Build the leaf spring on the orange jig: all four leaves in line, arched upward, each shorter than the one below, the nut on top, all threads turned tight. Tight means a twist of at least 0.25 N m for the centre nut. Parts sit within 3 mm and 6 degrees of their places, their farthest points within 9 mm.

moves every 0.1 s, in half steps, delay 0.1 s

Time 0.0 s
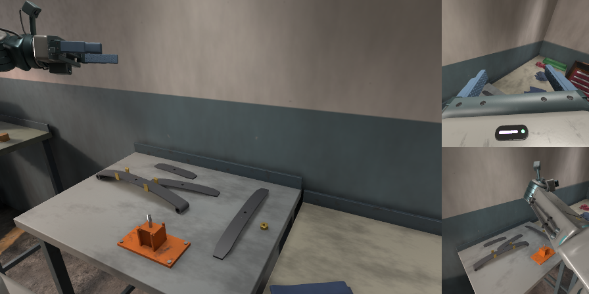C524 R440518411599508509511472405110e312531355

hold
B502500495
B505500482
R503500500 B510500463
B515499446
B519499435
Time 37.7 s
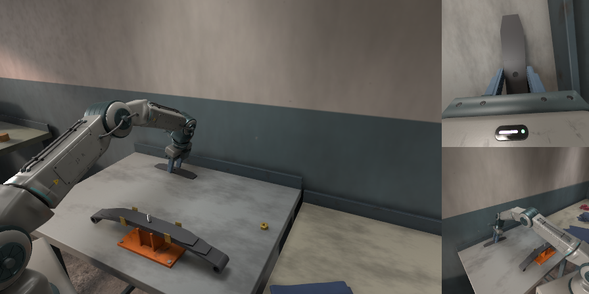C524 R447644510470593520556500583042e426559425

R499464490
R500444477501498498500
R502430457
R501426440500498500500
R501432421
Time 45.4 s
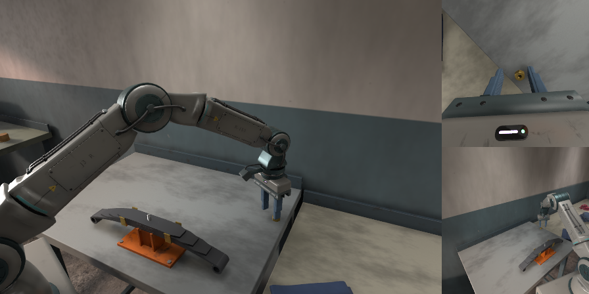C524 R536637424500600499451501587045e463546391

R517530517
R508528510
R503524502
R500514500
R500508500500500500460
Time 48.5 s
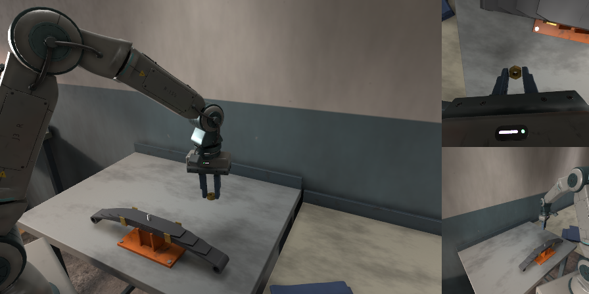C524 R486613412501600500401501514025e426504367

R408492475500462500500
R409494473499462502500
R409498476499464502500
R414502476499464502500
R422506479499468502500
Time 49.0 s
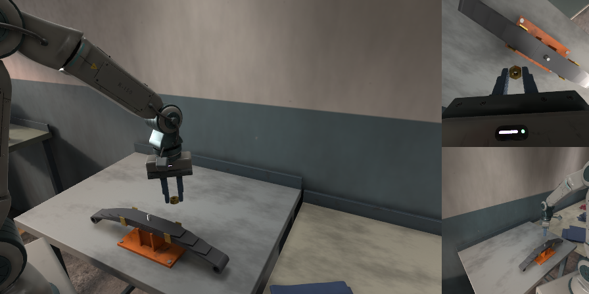C524 R461612406501600500402501480025e411498356

R436508483500474500500
R458510489500482500500
R476508493500490500500
R490504497499494502500
hold
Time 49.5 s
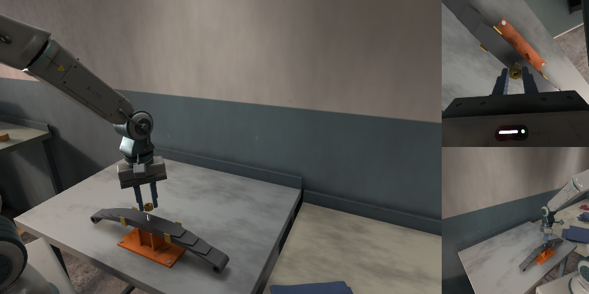C524 R449614402501600500407501462025e406497352

hold
hold
R502504501
R501510503
R499518502
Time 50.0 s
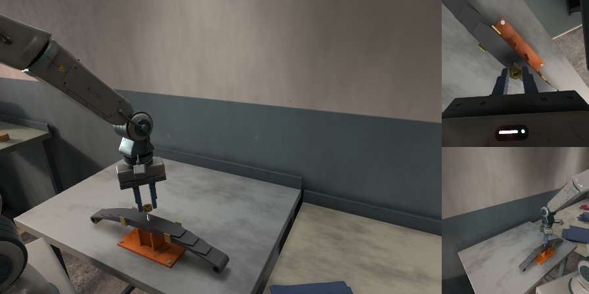C524 R449615402500600500408500462025e407497353

R499522502
R500522500
R502518501
R500514500
R499512502
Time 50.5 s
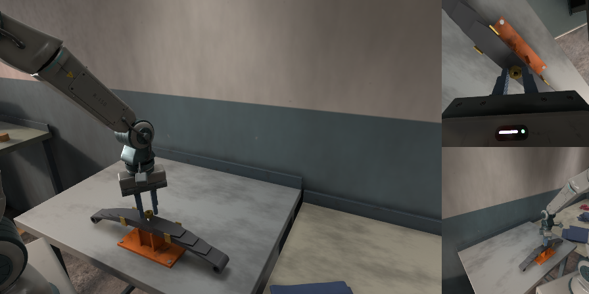C524 R449620402500600499408500462025e409498356

R499508502
R499506502500502500500
R499502502502508501500
R499502502502520501500
R499502502501554498500
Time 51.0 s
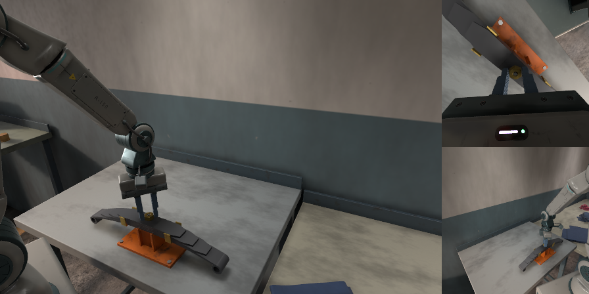C524 R449621402500600500405500468025e410498356

R499502502501592498500
R499502502503612499500
R499502502503614499500
R499502502503614499500
R501502503501616498500
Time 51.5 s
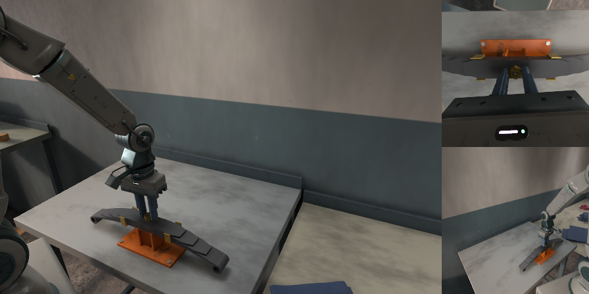C524 R449621402500600500418500557025e409498357

R501502503501616498500
R501502503503616499500
R501502503503616499500
R501502503501616498500
R499502502503616499500
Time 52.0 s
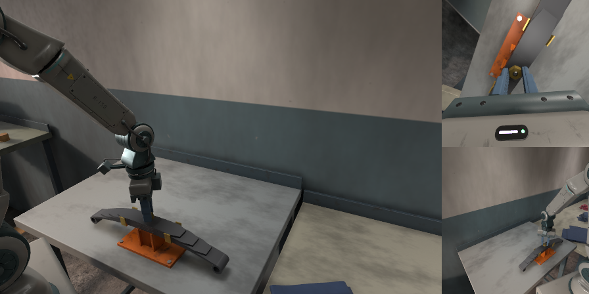C524 R449621402500600499509501600025e408498358

R499502502503614499500
R499502502503614499500
R499502502503616499500
R500502500503616499500
R500502500503616499500
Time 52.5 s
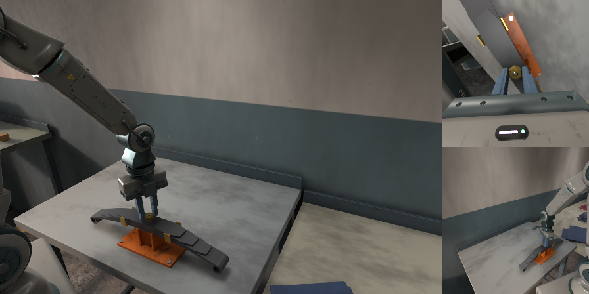C524 R449621402500600499590501543025e408498359

R500502500501616498500
R499502502501608498500
R499502502501576498500
R497502501501540498500
hold
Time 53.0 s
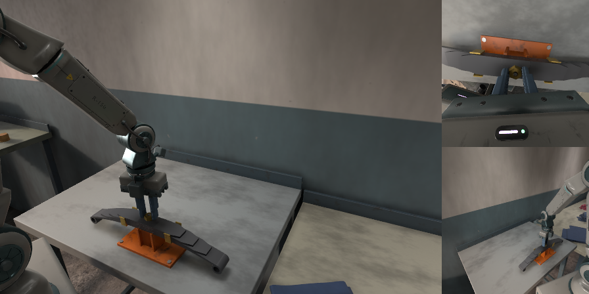C524 R449621402500600500595500468025e407498359

hold
hold
R497502501498500499510
hold
R500500500
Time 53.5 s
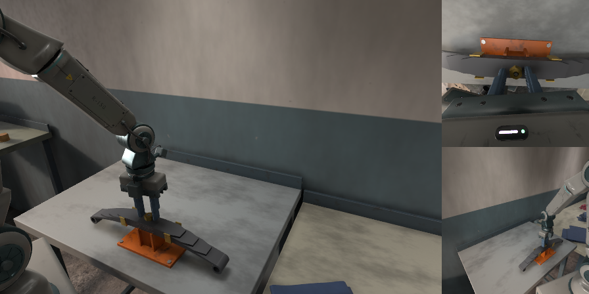C524 R449622402500600499594500466035e407498360

hold
R501500498501488498500
R500500500500464500500
R500500500500436500500
R502500501500408500500
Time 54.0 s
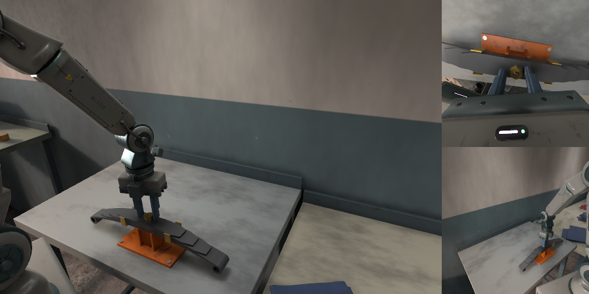C524 R449621402500600500600500491035e407498359

R500500500500392500500
R500500500500386500500
R501500498498386499500
R501500498497386501500
R500500500499386502500
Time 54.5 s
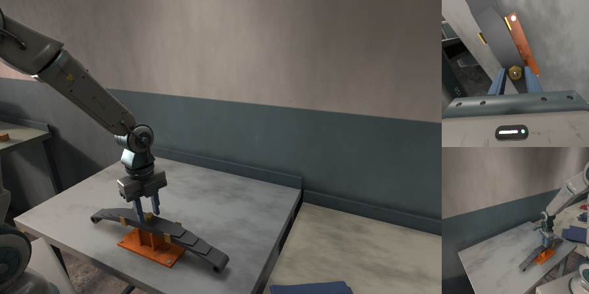C524 R449622402501600500560500580035e408498358

R500500500499386502500
R500500500500386500500
R500500500500386500500
R500500500498386499500
R500500500498386499500
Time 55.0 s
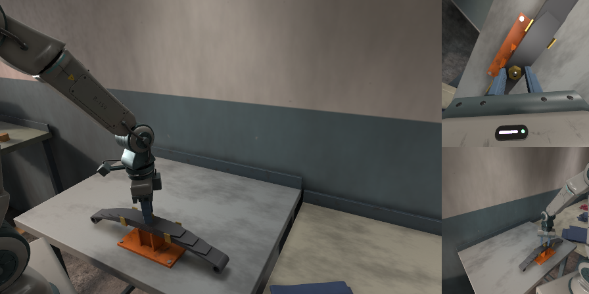C524 R449622402501600500461500592035e409498357

R500500500499386502500
R500500500499386502500
R500500500500386500500
R500500500498386499500
R500498500498386499500
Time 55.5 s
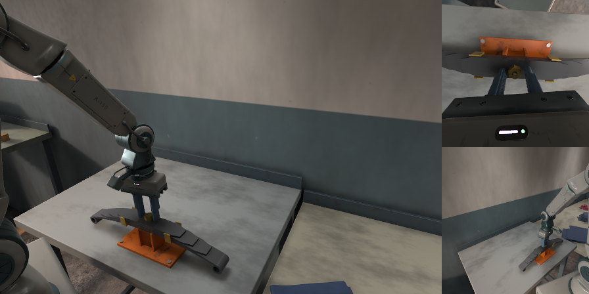C524 R449622402501600500401501513035e410498357

R500500500500386500500
R501500498499386502500
R501500498497386501500
R502500501498386499500
R500500500500386500500
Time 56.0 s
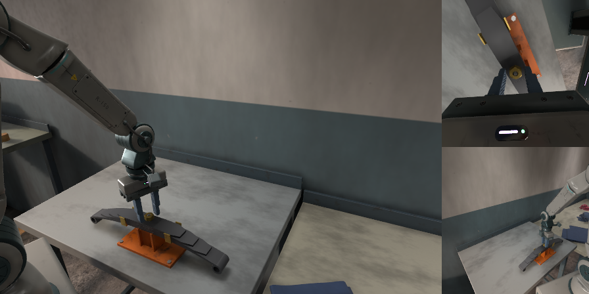C524 R449622402501600499439500421035e411498356

R500500500500388500500
R500500500500388500500
R500500500499386502500
R500500500497386501500
R500500500500406500500
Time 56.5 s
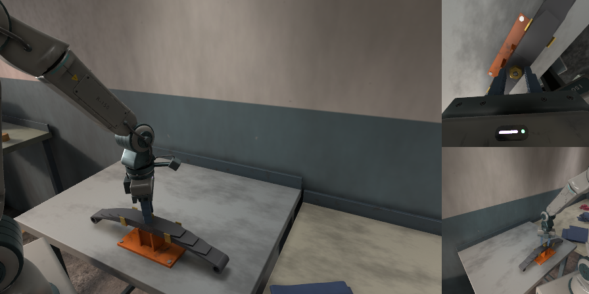C524 R449622402500600500537500407035e412498355

R498500499500440500500
R500500500500466500500
R500500500500476500500
R500500500500478500500
R501500498500478500500
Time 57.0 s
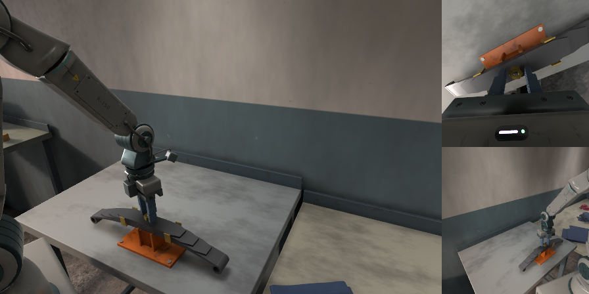C524 R449622402500600500569500428035e412498354

R500500500500478500500e515502490
R500502500500478500500e526502480
R501500498500478500500e533504476
R501500498500478500500e534506474
R500500500500470500500e546510467
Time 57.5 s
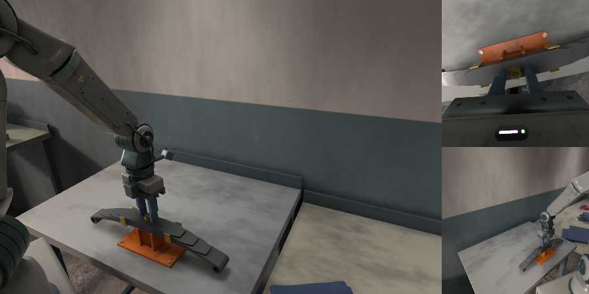C524 R449622402500600500582500443035e419499350

R500502500497458501500e564518455
R502500501500460500500e566520453
R502498501500478500500
R500498500500492500500
hold
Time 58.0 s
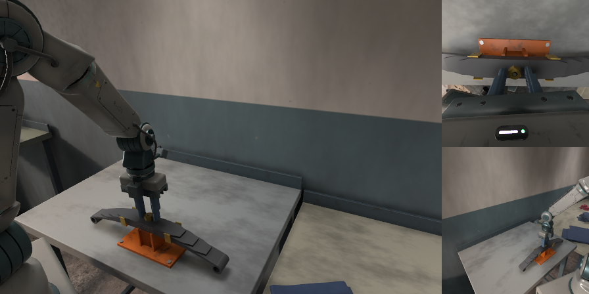C524 R449621402501600500594499466035e430502342

R500500500500500500465
hold
hold
hold
R500500500500504500500
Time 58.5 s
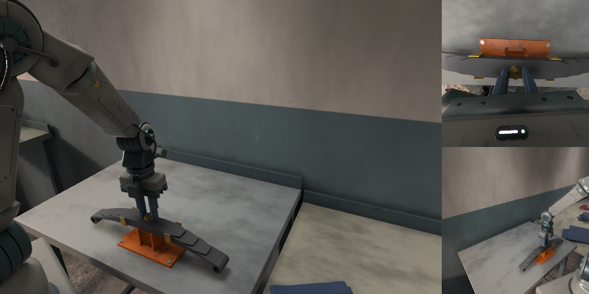C524 R449621402500600500594500466025e430502342

R500500500500510500500e510504492
R500500500500530500500e517508487
R500500500502570501500e503500499
R500500500501600498500
R500500500501612498500
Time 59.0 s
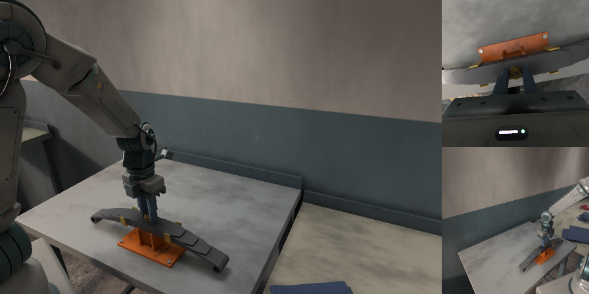C524 R449621402500600500569499428025e429501342

R500500500503614499500
R500500500501614498500
R500500500501614498500
R500500500503614499500
R499500502501614498500
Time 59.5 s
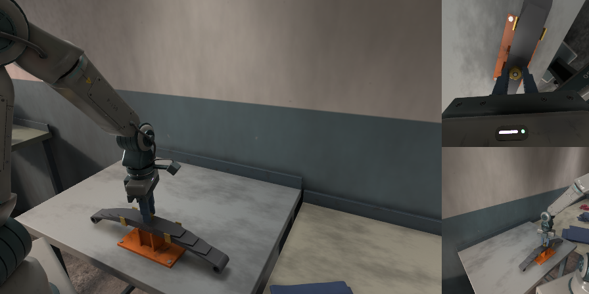C524 R449622402500600499472499404025e421499348

R499500502502612497500
R499500502502612497500
R499498502504614498500
R499498502504614498500
R499498502504614498500
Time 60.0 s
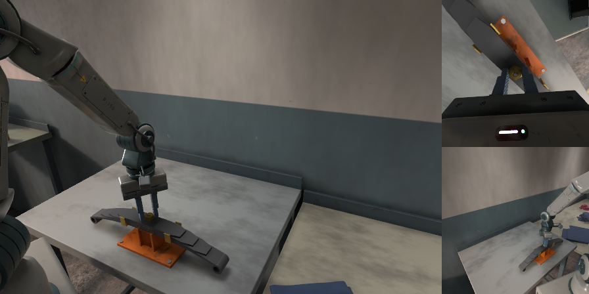C524 R449622402500600499403500476025e417499351

R499498502501614498500
R499498502501614498500
R499498502502614497500
R501498503501614498500
R501498503501614498500
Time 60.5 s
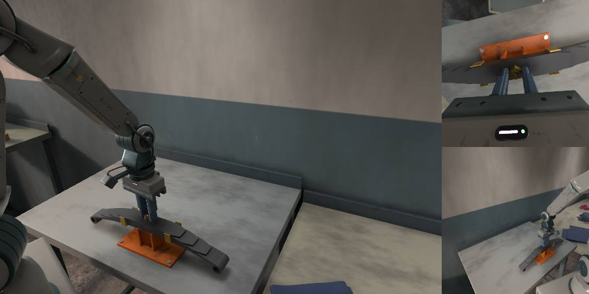C524 R449622402500600500430500572025e415498353

R501498503501614498500
R501498503501614498500
R502498501501614498500
R500498500501614498500
R500498500501614498500
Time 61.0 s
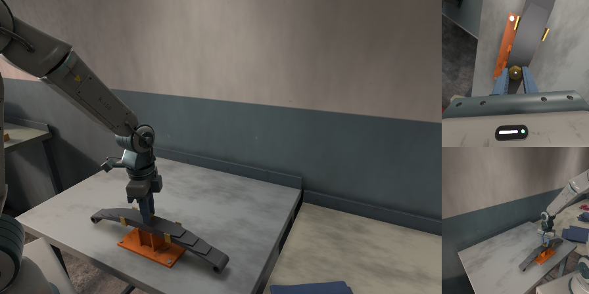C524 R449622402500600500527500596025e413498354

R500498500501614498500
R500498500501614498500
R500498500501614498500
R500498500501614498500
R500498500501614498500
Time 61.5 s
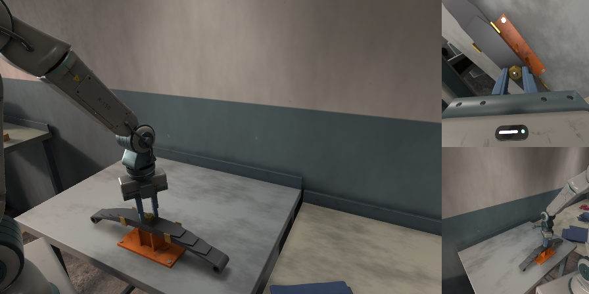C524 R449622402499600500597501525025e412498356

R500498500501614498500
R500498500501598498500
R500498500499564497500
R500496500499532497500
hold
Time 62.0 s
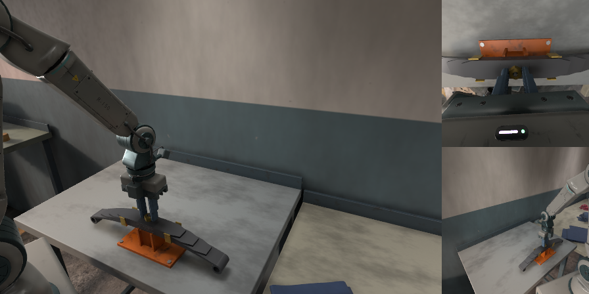C524 R449622402499600500590501456025e411498356

hold
R500496500499500497510
hold
R498498499501498498500
R500502500500480500500
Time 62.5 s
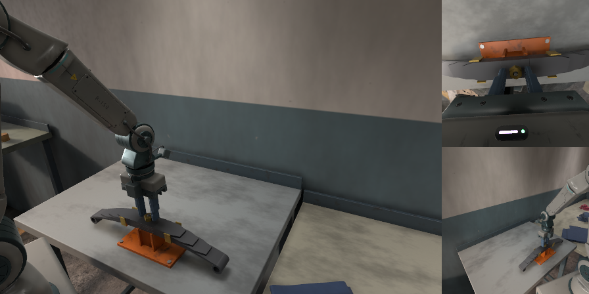C524 R449621402500600500589500455035e411498356

R500502500500454500500
R500500500498424499500
R500500500498402499500e508502491
R500500500500390500500
R501500498499388502500
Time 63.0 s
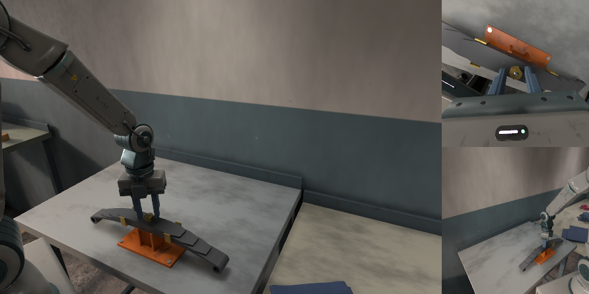C524 R449622402501600500597499524035e412498355

R500500500497386501500
R500500500498386499500
R500500500499386502500
R500500500499386502500
R500500500499386502500
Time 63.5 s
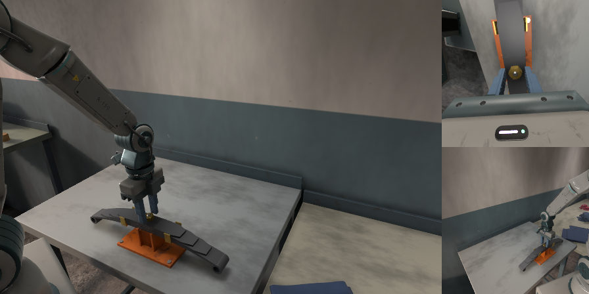C524 R449622402500600500528500596035e413498354

R500500500500386500500
R501500498500386500500
R501500498498386499500
R500500500497386501500
R500500500497386501500
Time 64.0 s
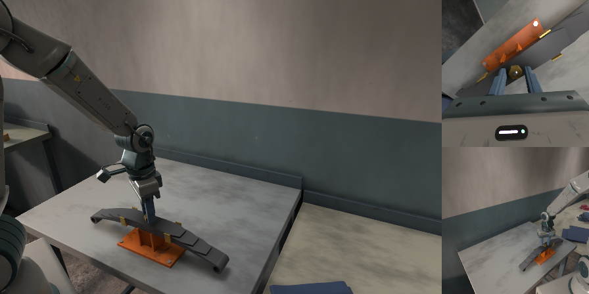C524 R449622402500600500431500573035e414498353

R500500500500386500500e512500491
R500500500500386500500
R501500498497386501500
R500500500497386501500
R500500500499386502500
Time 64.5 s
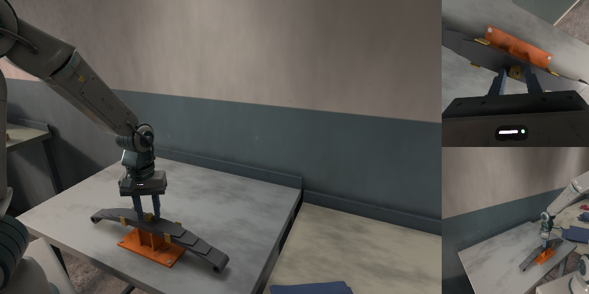C524 R449622402500600500403500477035e417498351

R500500500500386500500
R500500500500386500500
R500500500498386499500
R501500498497386501500e518504485
R500500500499386502500
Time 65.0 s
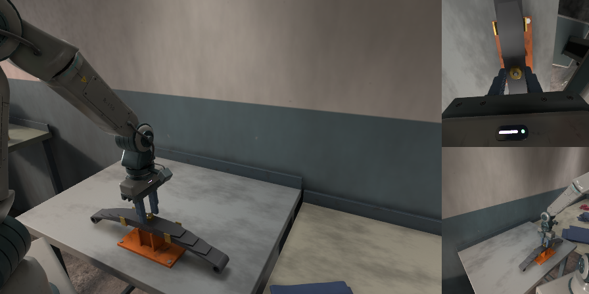C524 R449622402501600499471500404035e420499349

R500500500499388502500
R500500500500388500500
R500500500500386500500e529508478
R501500498499388502500
R501500498497404501500e543514472
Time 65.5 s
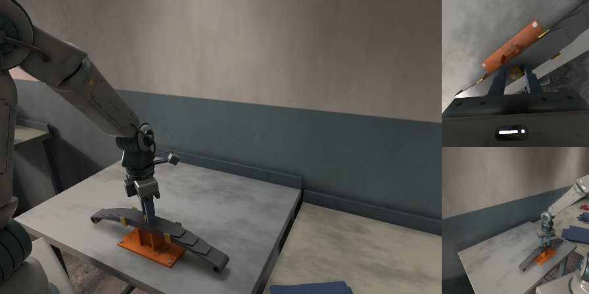C524 R449622402500600500568500426035e427501343

R500500500500426500500e554522465
R500500500500456500500e545520468
hold
hold
R499500502500502500465
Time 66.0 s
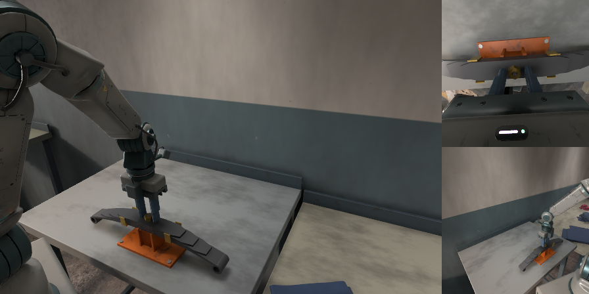C524 R449622402501600500589499455035e435504338

hold
R500500500500500500500
hold
R500500500500502500500
R500500500500520500500
R500500500500544500500
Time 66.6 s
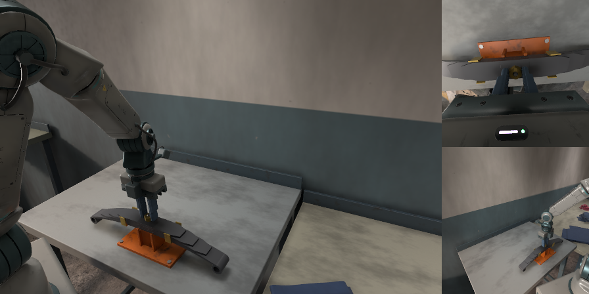C524 R449622402500600500587500450025e435504339

R500500500501574498500
R500500500503598499500
R500500500503610499500
R500500500501614498500
R500500500503614499500
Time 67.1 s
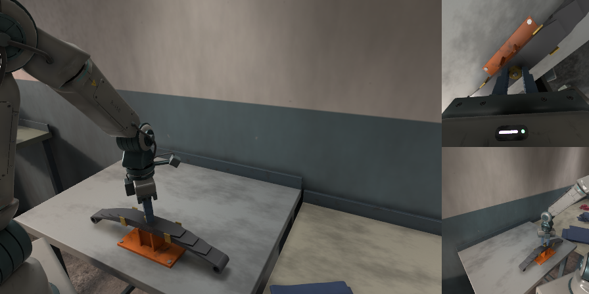C524 R449622402500600499518499402025e425500345

R500500500503614499500
R500500500503614499500
R500500500503614499500
R499500502502612497500
R499500502502612497500
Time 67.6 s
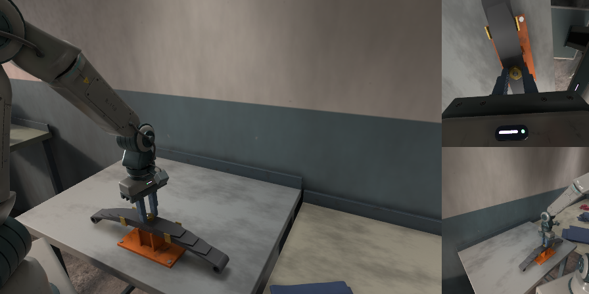C524 R449622402500600499424499435025e419499350

R499500502504614498500
R499500502504614498500
R499500502502614497500
R499498502501614498500
R499498502501614498500
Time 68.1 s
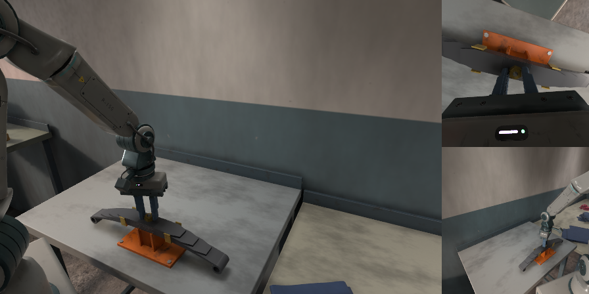C524 R449622402500600500406500533025e416499352

R499498502501614498500
R499498502502614497500
R502498501502614497500
R500498500501614498500
R500498500500614500500
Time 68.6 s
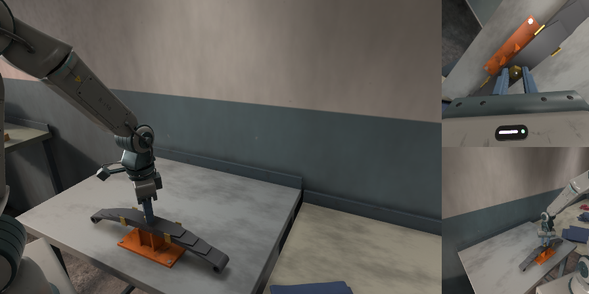C524 R449622402500600500481500598025e414498354

R499498502501614498500
R499498502501614498500
R500498500503614499500
R500498500503614499500
R500498500503614499500
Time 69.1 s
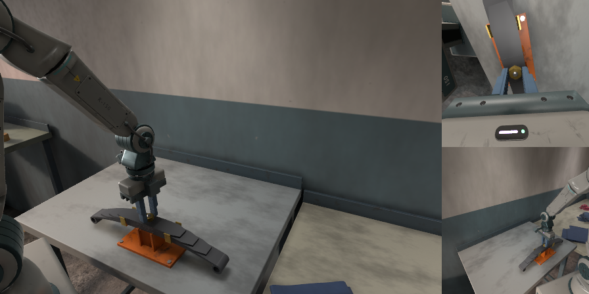C524 R449622402500600499575500566025e413498355

R500498500503614499500
R500498500501614498500
R500498500501612498500
R500498500502596497500
R499498502501574498500
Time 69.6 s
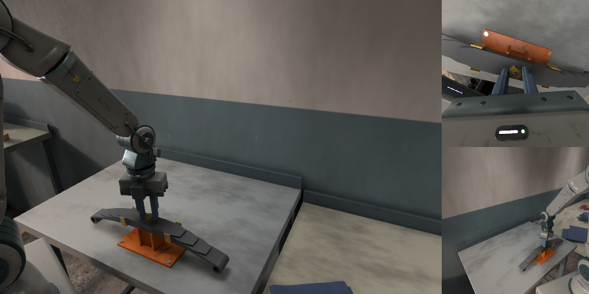C524 R449622402499600500596500473025e412498356

R499498502501544498500
hold
hold
R500498500499500497510
hold
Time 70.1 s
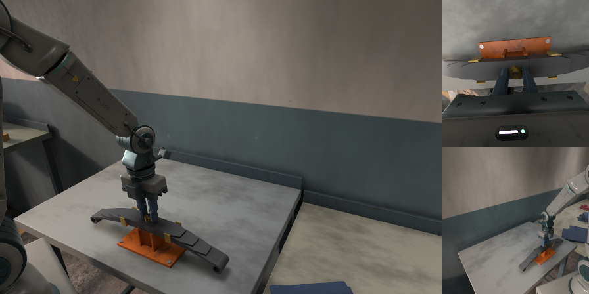C524 R449622402500600500589500454035e411498356

R500500500500498500500
R500500500500478500500
R500500500500454500500
R498500499500426500500
R501500498500402500500e510500492
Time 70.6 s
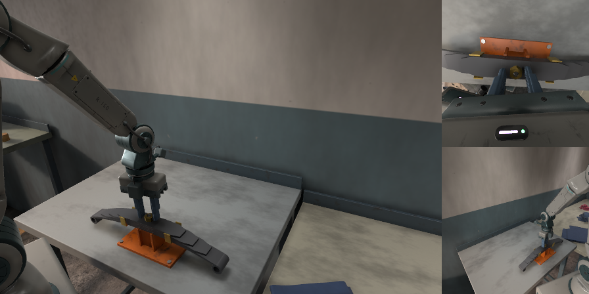C524 R449622402500600500599500484035e411498356

R500500500498390499500
R500500500498388499500
R500500500499386502500
R500500500499386502500
R500500500499386502500
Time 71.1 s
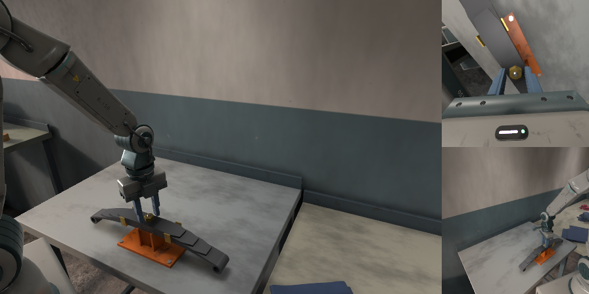C524 R449622402500600500565500576035e413498354

R500500500498386499500
R500500500498386499500
R501500498499386502500
R500500500499386502500
R502500501500386500500
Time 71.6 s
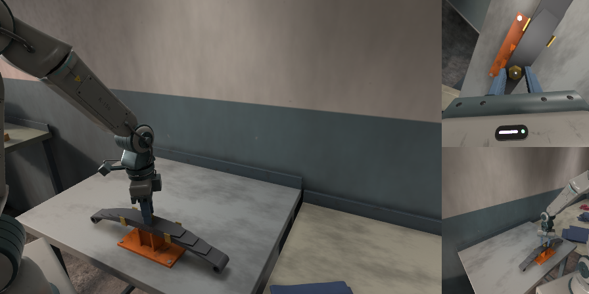C524 R449622402500600500467500594035e414498353

R500500500498386499500e511502490
R500500500497386501500
R501500498499386502500
R500500500500386500500
R498500499498386499500
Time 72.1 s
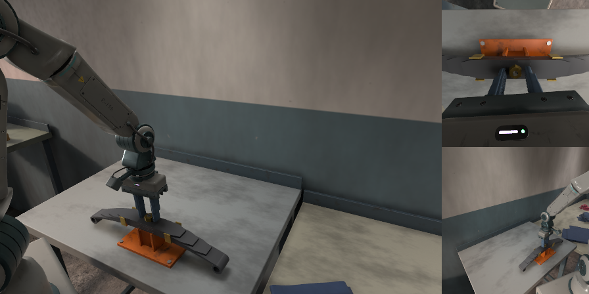C524 R449622402500600500402500519035e417499351

R500500500497386501500
R500500500499386502500
R500500500499386502500
R501500498498386499500e517502487
R500500500498386499500
